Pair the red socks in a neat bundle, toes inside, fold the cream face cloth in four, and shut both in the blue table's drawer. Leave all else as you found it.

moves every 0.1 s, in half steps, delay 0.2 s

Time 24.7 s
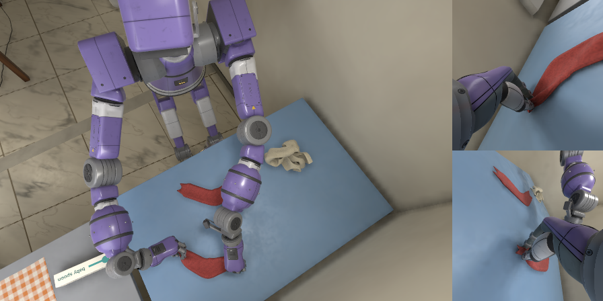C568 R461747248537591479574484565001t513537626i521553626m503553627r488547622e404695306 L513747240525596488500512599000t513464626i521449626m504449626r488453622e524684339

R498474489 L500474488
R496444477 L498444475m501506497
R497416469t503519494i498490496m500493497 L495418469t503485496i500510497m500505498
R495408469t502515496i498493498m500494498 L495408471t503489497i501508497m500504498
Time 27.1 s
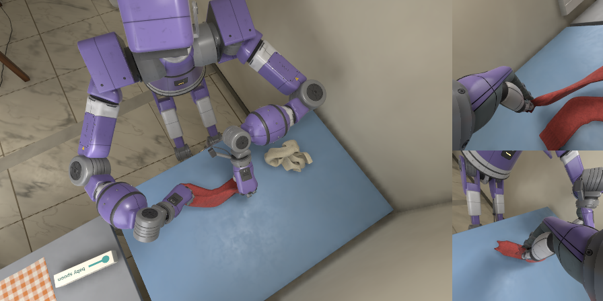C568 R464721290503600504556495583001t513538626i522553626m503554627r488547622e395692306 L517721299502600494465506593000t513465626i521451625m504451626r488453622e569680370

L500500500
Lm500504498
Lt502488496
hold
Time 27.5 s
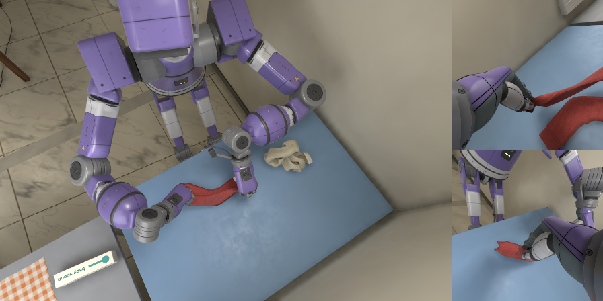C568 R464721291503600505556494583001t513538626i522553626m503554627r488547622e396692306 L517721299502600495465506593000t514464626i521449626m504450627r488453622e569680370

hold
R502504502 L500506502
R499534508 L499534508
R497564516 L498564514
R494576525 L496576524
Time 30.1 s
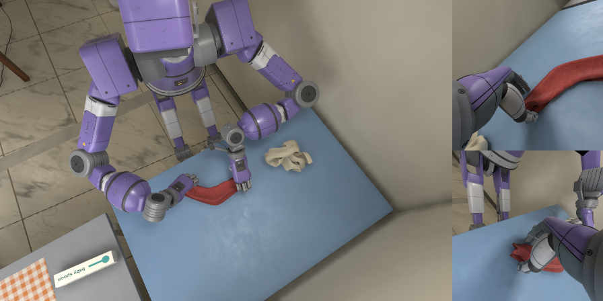C568 R462744306503600505556494583052t515513625i521580625m504580625r487581621e387702317 L514744314502600495466506594052t515487624i521420625m504420625r487419622e569692381

hold
R500498500 L500498500
hold
hold
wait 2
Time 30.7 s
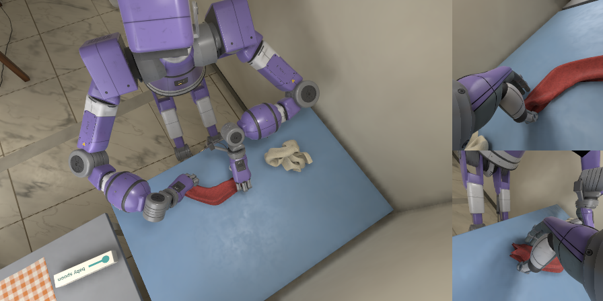C568 R462744306503600505556494583052t515513625i521580625m504580625r487581621e387702317 L514744314502600495466506594052t515487624i521420625m504420625r487419622e569692381

hold
R500466500500504500500 L503466496
R500438500500510500500t500503500i500497500m500497500r500497500 L510438491498500500500e512468490
R498442500500530498500t500504500i499498500m500499500r500496500 L527440472492502499500e515460494
R498464502500550498500t500509499i499496500m500498500 L545458449488504498500
R498482502500564498500t500501500i500499500 L558474433487504496500
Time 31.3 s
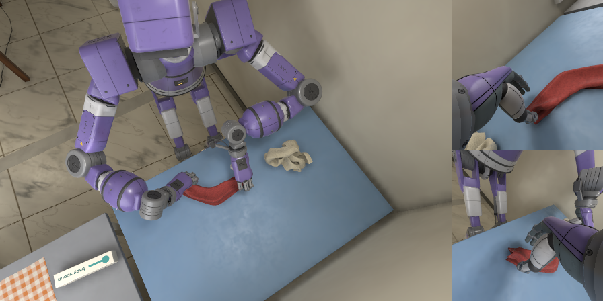C568 R462736305503600504560494580050t515514625i521579625m504579625r487579622e386700316 L515736313502600493466507594052t515487624i521420625m504420625r487419622e570689380

R498488502501572496500t500505499i500496499m500497499 L567480426485504495500
R498494502503576494500t500498500i500499500m500498500 L570482422481504495500
R498498502503574496500e441480541 L570482422481504495500e510482504
R499510504501572496500 L570484422481506493500e507482497
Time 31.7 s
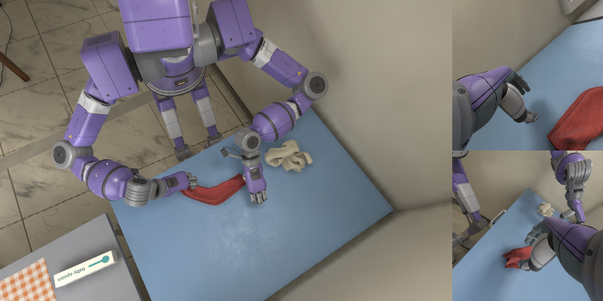C568 R462732306507600502590493543041t515520624i521575625m504577625r487577622e375698322 L528730298505598483469518593052t515487624i521420625m504420625r487419622e573683381

R500520502501568496500i500501500 L570484422481506493500e503488494
R497530504501566496500 L570484422483506495500e499494492
R498530502501560496500 L570482420481504495500e494496487
R500520502500538498500 L568484422481504495500e491498480
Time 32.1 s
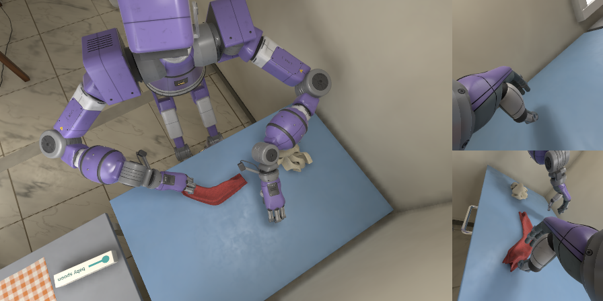C568 R461735306510600499599490493043t515518624i521576625m504576625r487577622e364696331 L543727281508595470474531591052t515487624i521420625m504420625r487419622e574680381

L563486427483504495500
R500502500 L542492452488504496500
hold
L500500498498500500500
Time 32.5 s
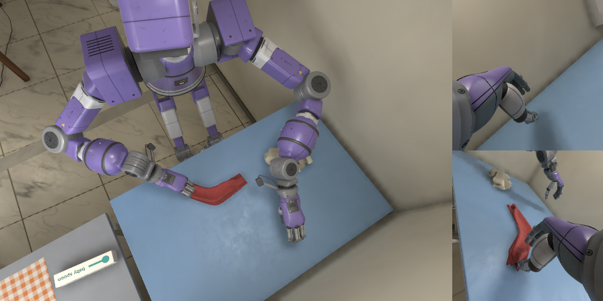C568 R461738306511599497595489471044t515517624i521576625m504576625r487577622e362699337 L556723266510591459478542588052t515487624i521420625m504420625r487419622e573679377

hold
R500504500 L500502500
R500520502500502500500
R499538506
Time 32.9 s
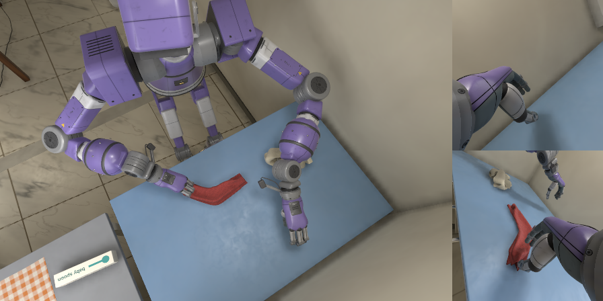C568 R461738306510599496595489471044t515517624i521576625m504576625r487577622e362699337 L557723265510590458478544587052t515487624i521420625m504420625r487419622e572679377

R498548510500504500500
R499544508500504500500t500503500i500498500m500497500r500497500
R501528504t500505500i500496500m500495500r500495500
R504512501502502502500i500496500m500495500r500495500
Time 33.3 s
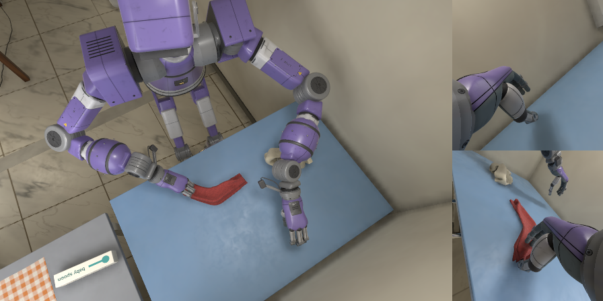C568 R461746308510599496594489469044t515517624i521576625m504576625r487577622e363701340 L557723265510590458478544587052t515487624i521420625m504420625r487419622e572679377

R506510499i500496500m500495500r500495500
R507510497i500496500m500495500r500495500
R507510497500500500500i500496500m500495500r500495500
R507510497500500500500i500496500m500495500r500495500
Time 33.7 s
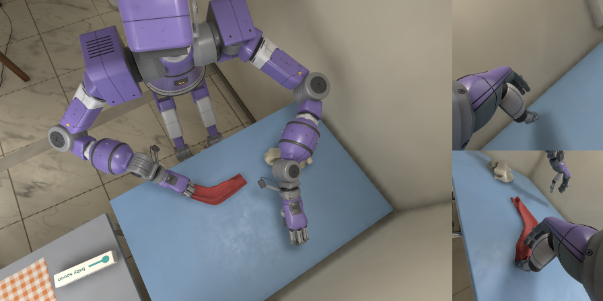C568 R461747308509600497594491468039t514517624i521572625m504570625r487570622e364703340 L557723265510590458478544587052t515487624i521420625m504420625r487419622e572679377

R509510497500500500500t501507500i500496500m500495500r500495500
R507510497500500500500i500496500m500495500r500495500
R506510499500500500500i500496500m500494500r500495500
R506510499500500500500t500507500i500496501m500494500r500495500
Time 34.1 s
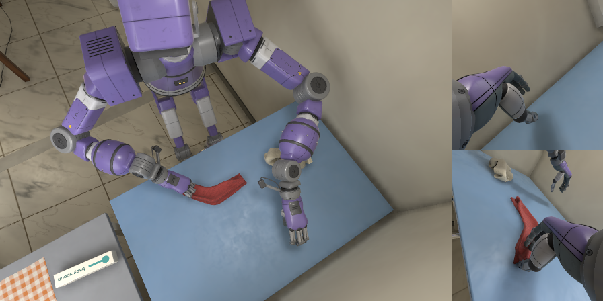C568 R463747307508600497594492468032t514518625i521566625m504564626r487564622e366704339 L557723265510590458478544587052t515487624i521420625m504420625r487419622e572679377

R507510497500500500500t500508500i500496501m500494500r500495500
R507512497502500500500i500495500
R507512497502500502500t500509499i500494499
Rt501510499
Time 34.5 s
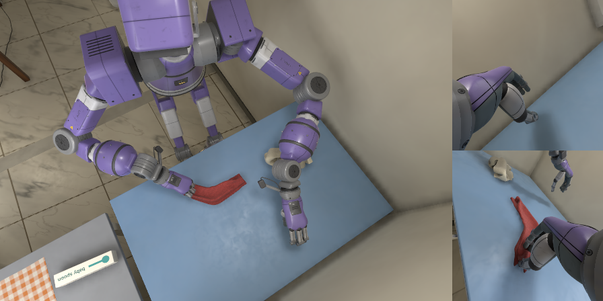C568 R464747307506600498594493468022t514521625i521560626m504557626r487557622e368706338 L557723265511590458478544587052t515487624i521420625m504420625r487419622e572679377

R504512499t501510499
R504510499
R504510499502500502500t500507500
R506510499t500506500
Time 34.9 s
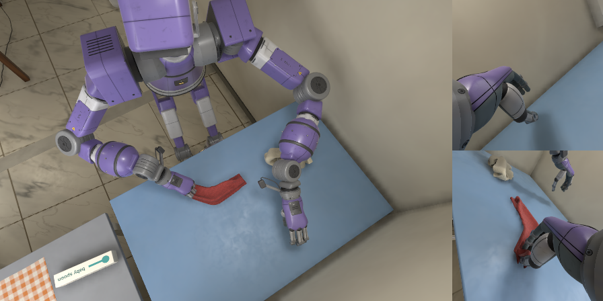C568 R465747307506600498594494468012t515528625i521556625m504554625r487557622e369706338 L557723265510590458478544587052t515487624i521420625m504420625r487419622e572679377

R504510499t500507500
Rt500506499m500500501r500497500
Rt501511497i500497500m500498500r500493500
Rt501515495i500494498m500497499r500493500
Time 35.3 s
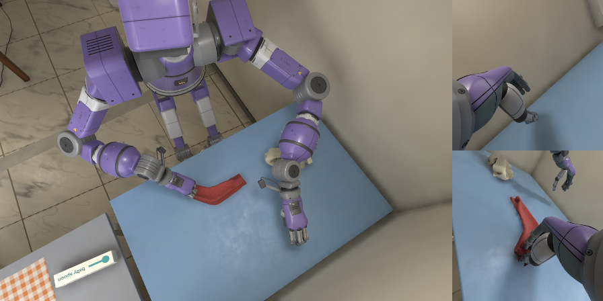C568 R466747306505600498595495468007t515532625i521554624m504554625r487557622e370707337 L557723265511590458478544587052t515487624i521420625m504420625r487419622e572679377

Rt501511497i500496499
R507494497501500506500t501507498i500498499m500499500
R522470491504498515500t500506498
R541450486508492524500t500505499i500498500r500499500
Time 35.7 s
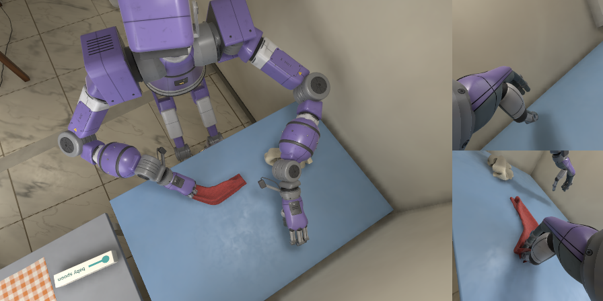C568 R466747306505600498595495468000t515538624i521552624m504551624r487550622e370707337 L557723265510590458478544587052t515487624i521420625m504420625r487419622e573679377

R552444482511486534500t500503499i500499500
R559454484511480544500t500502500
R565468486512476553500t500501500m500500501r500499500
R568486491511474559500i500499500
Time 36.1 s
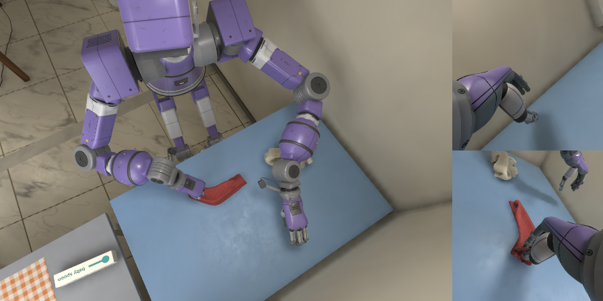C568 R475737303480598504595520477000t515538624i521553625m504551624r487549622e393708320 L557723265511590458478544587052t515487624i521420625m504420625r487419622e572679377

R569504497508474560500t500500499e654444440
R566520503505476556500m500499500r500499500e639432454
R566534505502478551500t500501500e633434478
R552534507500484536500t500500501e606454495
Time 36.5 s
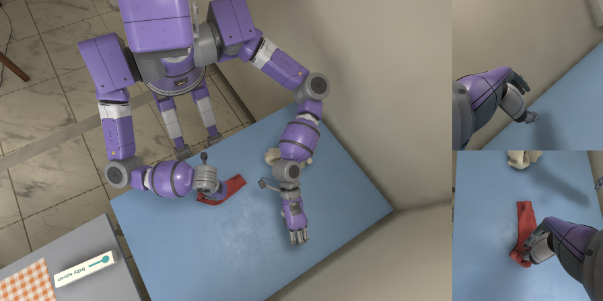C568 R487736302445584504583555494000t515538624i521553625m504552625r487548622e418702309 L557723265511590458478544587052t515487624i521420625m504420625r487419622e572679377

R526518502499492518500e552478503
Re510496502
Rt500501500
hold
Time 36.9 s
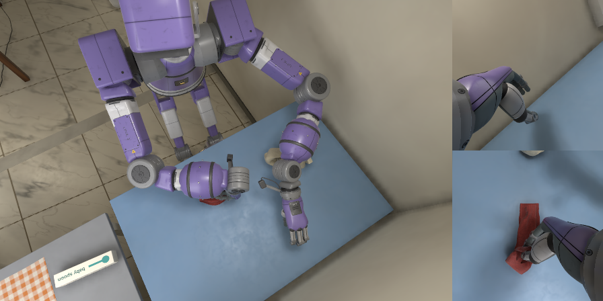C568 R494740303428569498569572502000t515537625i521553625m504551625r487547622e440692307 L557723265510590458478544587052t515487624i521420625m504420625r487419622e573679377

hold
R500500500 L516500503
R498498502t500497500i500504501m500504501r500506501e497490493 L527500507
R498496502t500491500i500511501m500512500r499514501e496484489 L535500508
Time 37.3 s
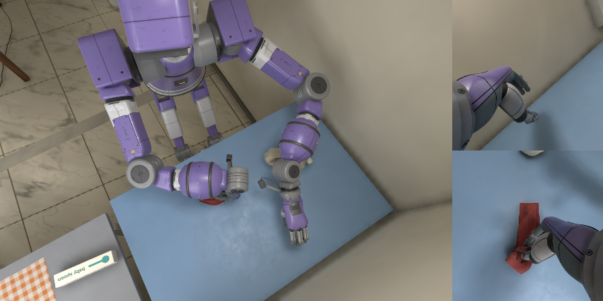C568 R494740303428569498569572502000t515538625i521553625m504551625r487547622e439692307 L557723265510590458478544587052t515487624i521420625m504420625r487419622e572679377

R500494500t500487499i500515500m500513499r500521500e496484489 L531500507
R500496500t500489500i500513500m500512499r500515500e497486491 L521500506
R498496500t500493500m500510500r501508499e497486493
R498496500r501505499e497486493
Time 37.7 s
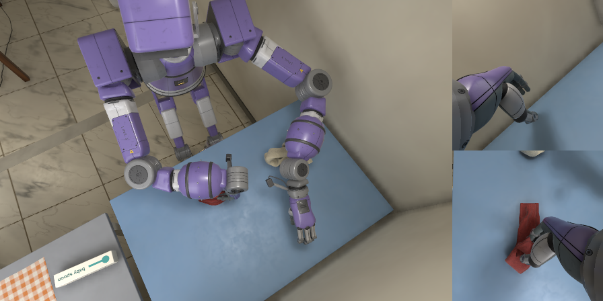C568 R494740303428569498569572502024t515526624i521567626m504564625r487566622e439689305 L564723266511590458478544587052t515487624i521420625m504420625r487419622e574678380

R498496502e497486493
R504496501e503486494
R510496502e509484495
R523498506e524482500
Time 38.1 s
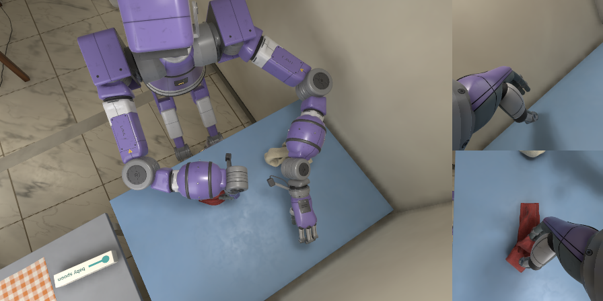C568 R494739303428570498570572502032t515523624i521570626m504571625r488571621e438686304 L564723266510590458478544587052t515487624i521420625m504420625r487419622e574678380

R537496506e537482506
R547488508
R545474509500500498500t500498500i500502500m500501500r500502500
R525458506498502486500t500494500i500506500m500506500r500506500
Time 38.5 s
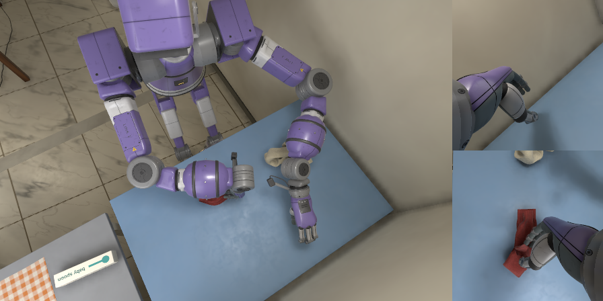C568 R500738304428569498569572502032t515523624i521570626m504571625r488571621e443683304 L564723266511590458478544587052t515487624i521420625m504420625r487419622e574678380

R502448500499504469500
R467450492498506449500
R442460492497508435500
R430478492496510426500
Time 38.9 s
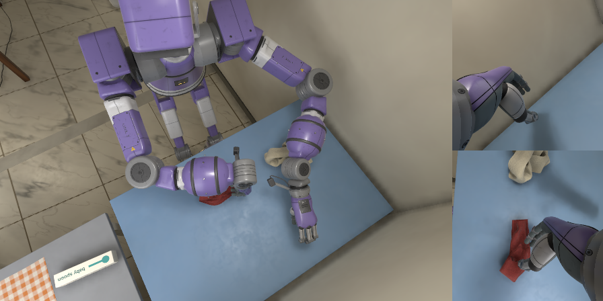C568 R504729305439579499579561500042t515518624i521575626m504576625r488576621e443680303 L564723266510590458478544587052t515487624i521420625m504420625r487419622e574678380

R432496493498510427500
R434520493497510431500
R434538493497508431500
R434550493497508431500e333516590
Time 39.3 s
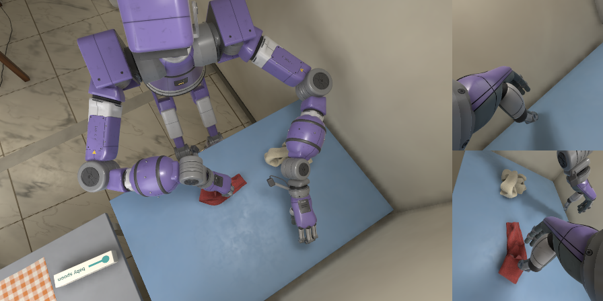C568 R492726303486599499599514493044t515518624i521576626m504577625r488577621e407687301 L564723266510590458478544587052t515487624i521420625m504420625r487419622e574678380

R438552494496508437500
R460536495498506461500
R484516497499502484500
hold
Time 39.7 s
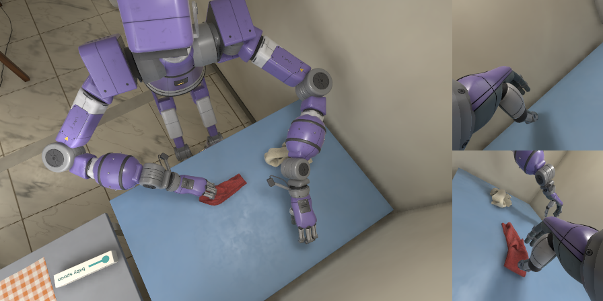C568 R481736302531595495594468488044t515518624i521576626m504577625r488577621e373691318 L564723266510590458478544587052t515487624i521420625m504420625r487419622e574678380

hold
hold
hold
hold
R500502500
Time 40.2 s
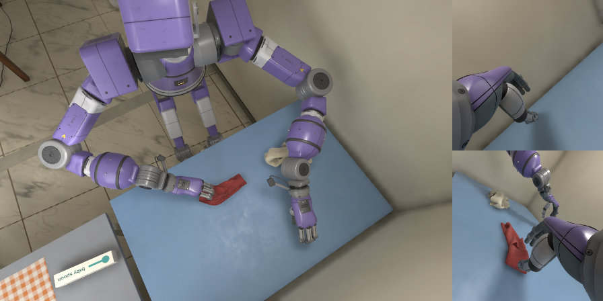C568 R481736302535594495593465488044t515518624i521576626m504577625r488577621e370691321 L564723266510590458478544587052t515487624i521420625m504420625r487419622e574678380

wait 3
R500520502
R500538502
R500548500
R500544500t500504500i500496500m500497500r500498500
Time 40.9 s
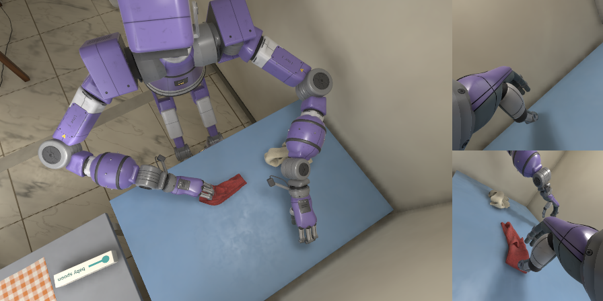C568 R481738302535594495593465488044t515518624i521576626m504577625r488577621e370691321 L564723266510590458478544587052t515487624i521420625m504420625r487419622e574678380

R502530500t500506500i500494500m500495500r500495500
R502510498t500506500i500493500m500495500
R504506499t500504500i500493499m500495500r500496500
R506504499t500503500i500493499m500495500r500496500
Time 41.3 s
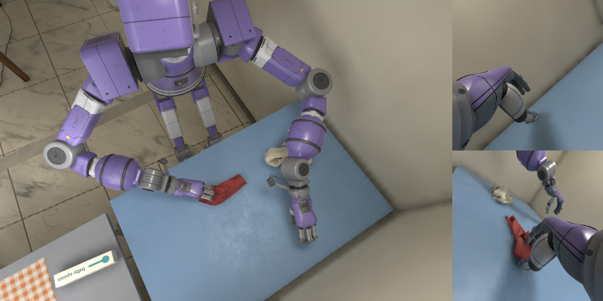C568 R481745302535594495593465488037t515521624i521573626m504574625r488575621e371694322 L564723266510590458478544587052t515487624i521420625m504420625r487419622e574678380

R506502499t500503500i500494500m500495500r500496500
R504502499t500503500m500495500r500496500
R504500499t500503500i500496500m500495500r500496500
R506498499t500503500i500494500m500495500r500496500
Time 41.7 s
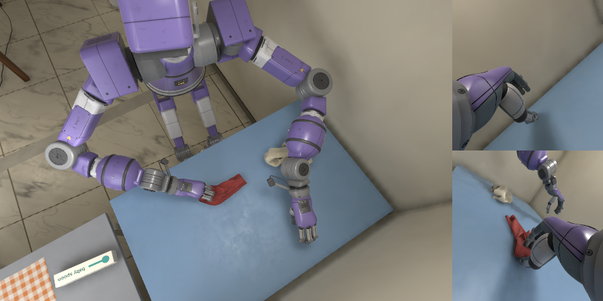C568 R482746302534594495593465488025t515526624i521564625m504568625r488569621e372695322 L564723266510590458478544587052t515487624i521420625m504420625r487419622e574678380

R506498499t500503500m500495500r500496500
R504498499t500504500i500495500m500495500r500496500
R504498499t500504500m500495500r500496500
R504498499t500504500m500496500r500496500
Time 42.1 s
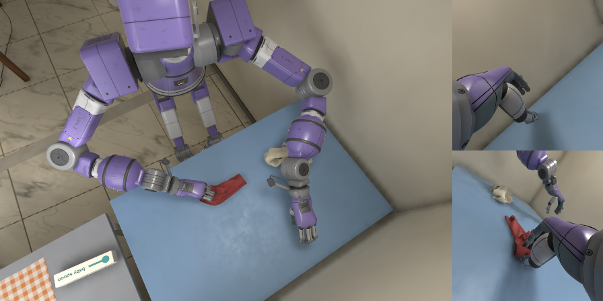C568 R483746302534594495593465488015t515530624i521559626m504562625r488565621e373696322 L564723266510590458478544587052t515487624i521420625m504420625r487419622e574678380

R504498499t500504500r500496500
R504498499t500504500r500496500
R504498499t500502499i500498499r500495500
R504498501t500507498i500494498m500497499r500491500
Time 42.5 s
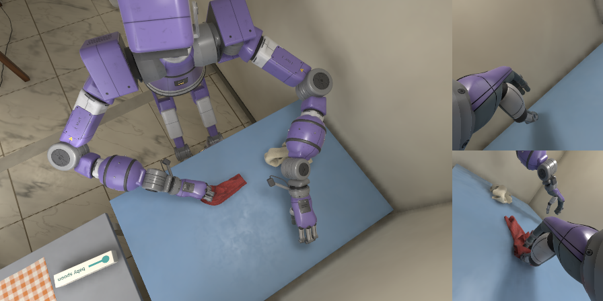C568 R484745302534594495593465488007t515534624i521556626m504557625r488559621e373696321 L564723266510590458478544587052t515487624i521420625m504420625r487419622e574678380

Rt501512496i499491497m500495498
R502500500t501513496i499491497
hold
Rt501511497
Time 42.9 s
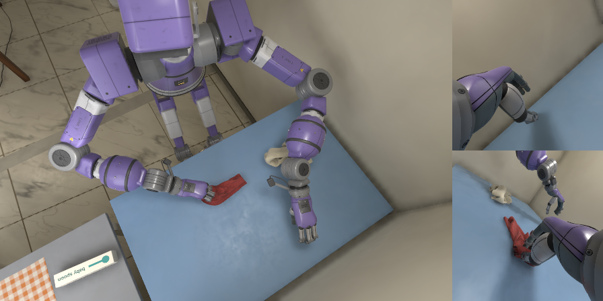C568 R484745302534594495593465488004t515536624i521554625m504555625r488551622e374696321 L564723266510590458478544587052t515487624i521420625m504420625r487419622e574678380

Rt501509497i500493498r500499500
R494496497t501508498i500494498
R478484484t501506498m500498499
R460476471t500505499i499495499
R444478458t500504499m500498500
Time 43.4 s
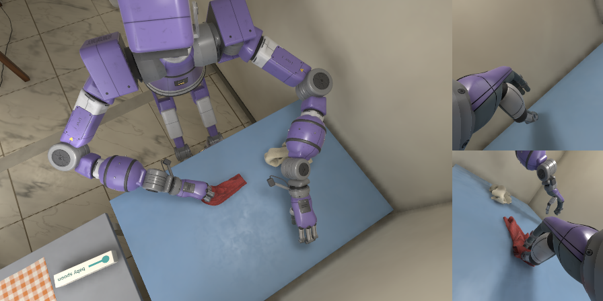C568 R484744301534594495593465488003t515536624i521554626m504555625r488549621e374696321 L564723266510590458478544587052t515487624i521420625m504420625r487419622e574678380

R437484451t500504499i500496499
R436488449t500504499r500499500
R451492466502500502500
R481490493501498504500t500503499
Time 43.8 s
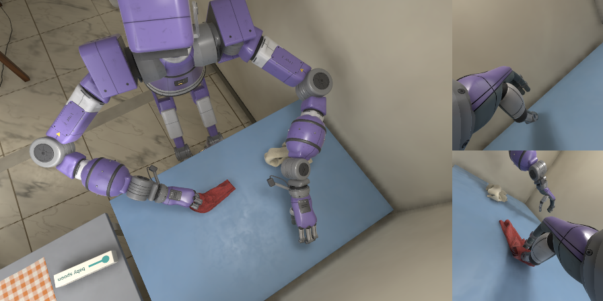C568 R472740292534594495593465488004t515535624i521554626m504554625r488549621e367686320 L564723266510590458478544587052t515487624i521420625m504420625r487419622e574678380

R513490522501496506500r500499500
R536488540501496508500t500503499i499498499
R550482543502492514500t500503500m500499500
R558474530502486527500
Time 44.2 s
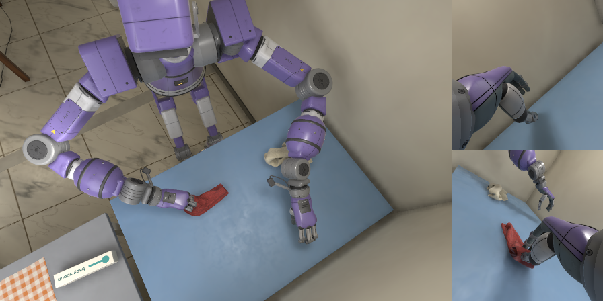C568 R470738292531595496594468489004t515535624i521553626m504554625r488548621e364682321 L564723266510590458478544587052t515487624i521420625m504420625r487419622e574678380

R564468517500480538500
R566466505498474548500e618494424
R566472503497470552500i500497499e638480424
R565484509495470556500i500497500e653472434
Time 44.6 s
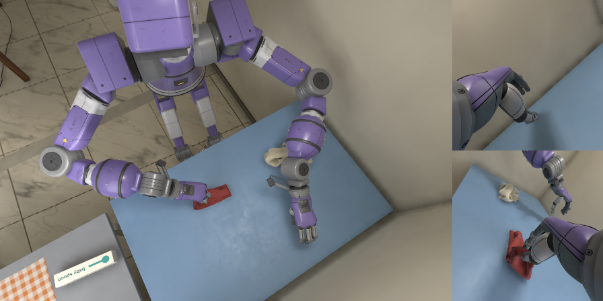C568 R483732298506600499600494503004t515535625i521554626m504554626r488547621e383685308 L564723266511590458478544587052t515487624i521420625m504420625r487419622e574678380

R560500516491470555500
R556508519489472553500m500498499
R549520520490474547500t500504499i500497499
R543528523490478539500i500497499
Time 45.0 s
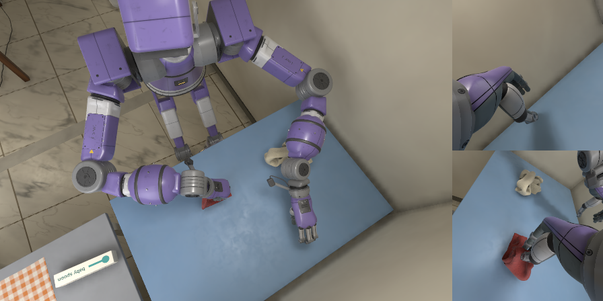C568 R494731300468594491592533523004t515535625i521553626m504554626r488547621e414680298 L564723266511590458478544587052t515487624i521420625m504420625r487419622e574678380

R537532524489482533500
R531534523490484527500
R525530520491488519500
R514518511494494509500
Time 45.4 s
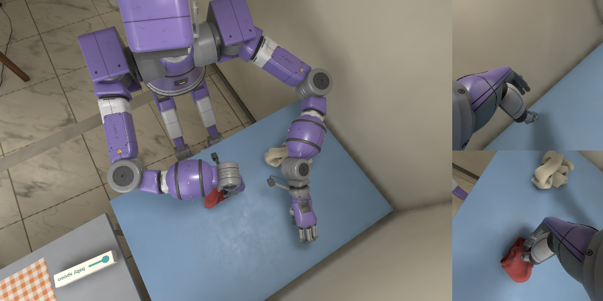C568 R501736304449584480578555531003t515534625i521553626m504553625r488547621e432679299 L564723266511590458478544587052t515487624i521420625m504420625r487419622e574678380

hold
hold
hold
hold
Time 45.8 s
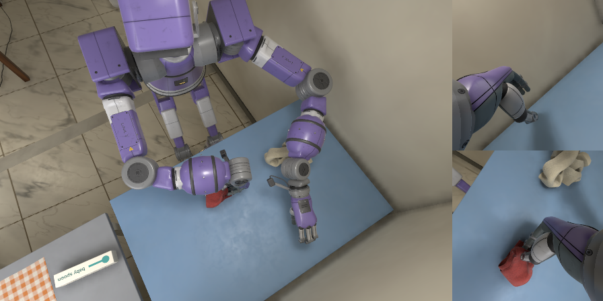C568 R503739306444579475573561532003t515534625i521553626m504553625r488547621e441679302 L564723266510590458478544587052t515487624i521420625m504420625r487419622e574678380

R500498500t500503499i500499499m500501500r500502500
R498498500t500497499i500506500m500507500r499508501
R498496500t500491499i500511499m500512500r499518501
R498496500t500489499i500512499m500512499r500523501
R498496500i500513500m500511500r501515500
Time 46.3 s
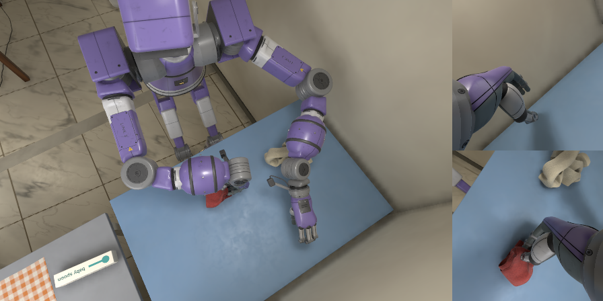C568 R503739306445580475573561532008t515533625i521556626m504557625r487552622e440679301 L564723266510590458478544587052t515487624i521420625m504420625r487419622e574678380

R498496500t500496500i500508500r501507499
R498496500
R498496500
R500496502
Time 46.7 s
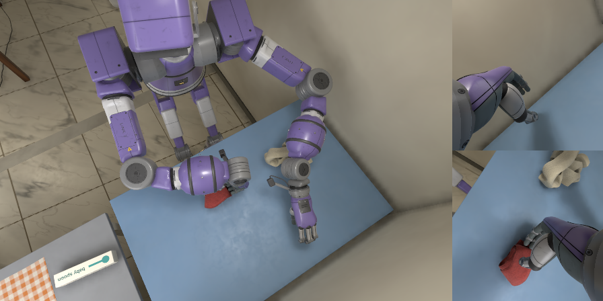C568 R502738306445580475573561532031t515523624i521570625m504570625r488570622e440679301 L564723266510590458478544587052t515487624i521420625m504420625r487419622e574678380

R503496505
R518494513
R531488523
R532466526
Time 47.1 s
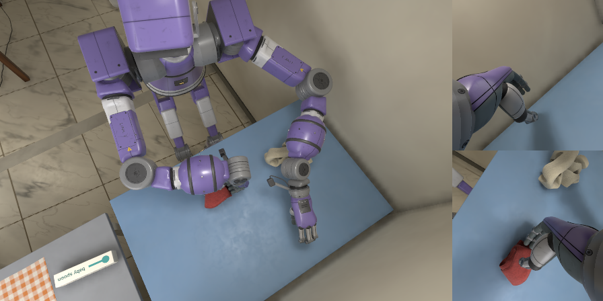C568 R503737306445580475573561532032t515523624i521570625m504570625r488571622e440679301 L564723266510590458478544587052t515487624i521420625m504420625r487419622e574678380

R523442518
R506422501500502498500e504458488
R485420483499508494500t500497500i500503500m500503500r500503500e475456480
R461436465495526483500t500492500i500509500m500509500r500509500
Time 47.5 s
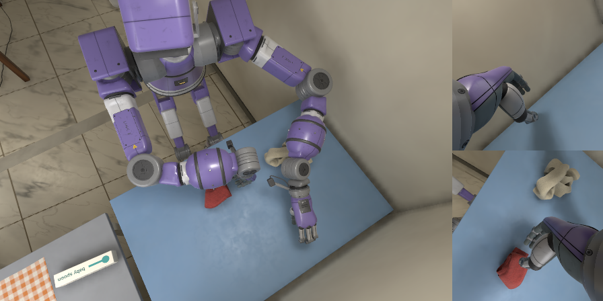C568 R508726310445580476573560532032t515523624i521570625m504570625r488571622e445673302 L564723266510590458478544587052t515487624i521420625m504420625r487419622e574678380

R445458450491542470500t500489500i500511500m500511500r500511500
R431476440486554461500
R429482438485558459500
R429486438486560459500
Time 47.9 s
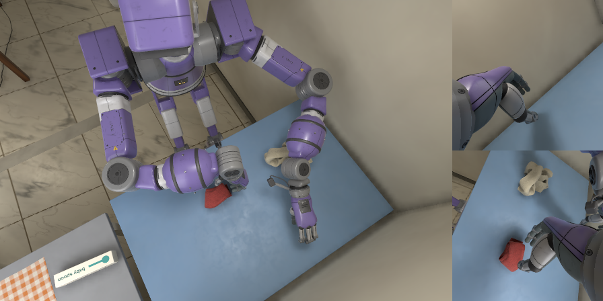C568 R500717303454587482587549512049t515515624i521579625m504580625r488580622e433670297 L564723266510590458478544587052t515487624i521420625m504420625r487419622e574678380

R429490440486560459500
R429494440486556459500
R427496437486554461500 L494498501t500496500i500503500m500503500r500503500
R425498437488552464500e388508540 L457492505498504500500t500494500i500505500m500505500r500505500
